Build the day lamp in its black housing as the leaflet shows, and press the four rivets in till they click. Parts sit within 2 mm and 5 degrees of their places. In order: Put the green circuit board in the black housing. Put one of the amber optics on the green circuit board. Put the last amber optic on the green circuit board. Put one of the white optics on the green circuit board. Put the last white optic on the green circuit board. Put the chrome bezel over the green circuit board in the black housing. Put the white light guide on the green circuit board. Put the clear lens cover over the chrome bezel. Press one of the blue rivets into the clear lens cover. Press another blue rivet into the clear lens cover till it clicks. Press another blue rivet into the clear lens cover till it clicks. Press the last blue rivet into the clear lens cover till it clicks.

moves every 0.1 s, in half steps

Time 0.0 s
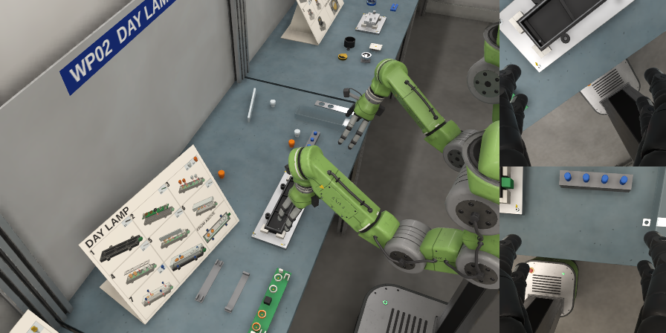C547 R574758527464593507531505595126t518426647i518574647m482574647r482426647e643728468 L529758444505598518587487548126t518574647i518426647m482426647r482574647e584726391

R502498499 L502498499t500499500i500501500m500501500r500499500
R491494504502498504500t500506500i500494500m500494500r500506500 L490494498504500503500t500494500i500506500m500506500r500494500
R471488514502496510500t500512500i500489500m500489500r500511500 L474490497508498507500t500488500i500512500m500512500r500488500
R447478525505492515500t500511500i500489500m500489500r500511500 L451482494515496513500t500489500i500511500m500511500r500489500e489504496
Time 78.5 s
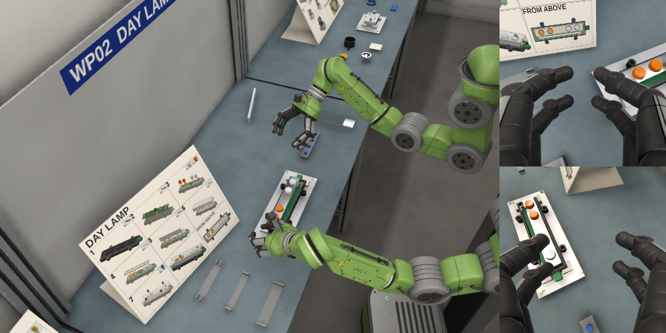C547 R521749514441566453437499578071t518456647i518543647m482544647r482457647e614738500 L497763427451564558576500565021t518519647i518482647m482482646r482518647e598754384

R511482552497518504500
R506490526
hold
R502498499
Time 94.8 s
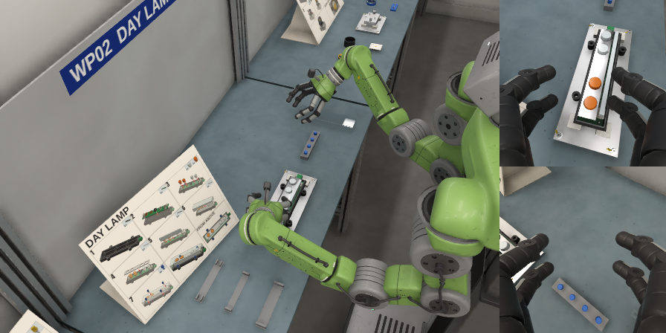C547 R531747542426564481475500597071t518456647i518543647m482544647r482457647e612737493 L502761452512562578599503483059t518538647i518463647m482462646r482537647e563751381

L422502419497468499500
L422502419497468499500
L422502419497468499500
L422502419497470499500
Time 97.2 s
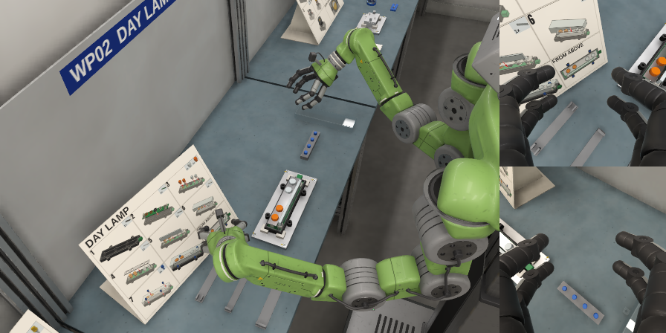C547 R531731542426564481475500597071t518456647i518543647m482544647r482457647e612722493 L470747421481565574597500525060t518538647i518462647m482462646r482538646e554735373

R502470499e498472501 L501470497e500470500
R501470497e498472501 L501470497e500470500
R503470496e499470498 L502470499e498472501
R504470498e499470498 L502470499e498472501
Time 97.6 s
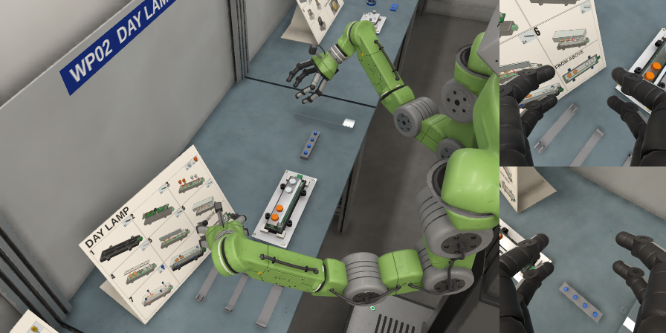C547 R531724542426564481475500597071t518456647i518543647m482544647r482457647e612716493 L470740421481564574597500525060t518538647i518462647m482462646r482538646e554729373

R502472499e500472500 L504472498e500472500
R502470499e499472503 L502470499e500470500
R502468499e498470501 L502470499e498470501
R502468499e500470500 L502470499e498470501
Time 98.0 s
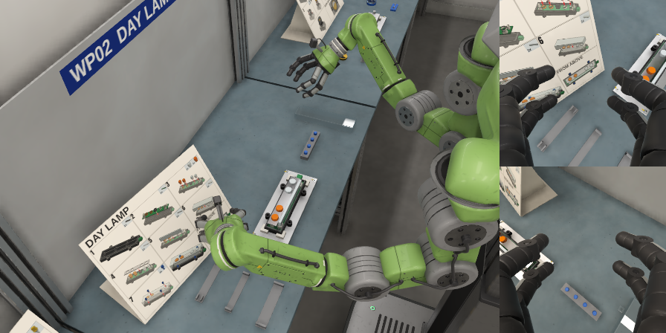C547 R531718542426564481475500597071t518456647i518543647m482544647r482457647e612709493 L470735421481565574597500525060t518538647i518462647m482462646r482538646e554723373

R501476497e499474498 L501476497e500474500
Re501484497 Le502484499
hold
hold
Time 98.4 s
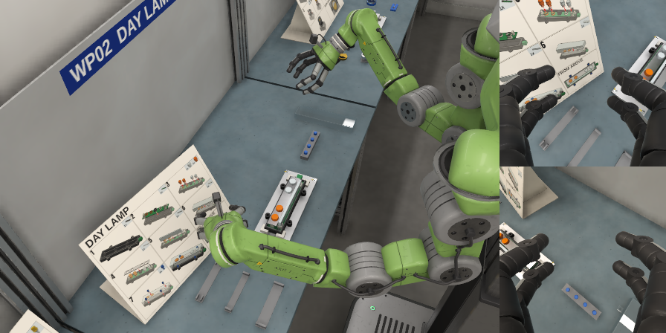C547 R531716542426564481475500597071t518456647i518543647m482544647r482457647e612706492 L470732421481565574597500525060t518538647i518462647m482462646r482538646e554719373

hold
hold
R511514510500506500500
R523532520500512500500e511526495 Le498498501
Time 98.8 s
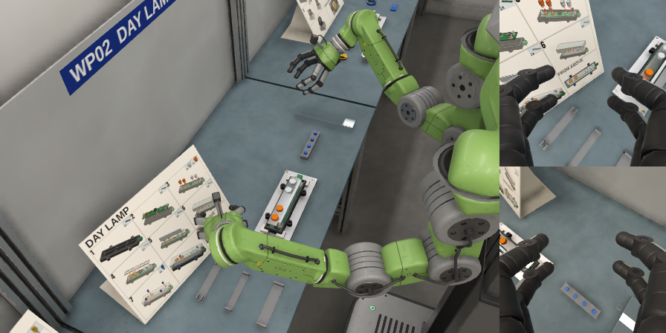C547 R532718544425564483478500597071t518456647i518543647m482544647r482457647e612706492 L470732421481565574597500525060t518538647i518462647m482462646r482538646e554719373

R533552533499520498500
R540564543499526498500
R544574548501530497500
R548580550501530497500
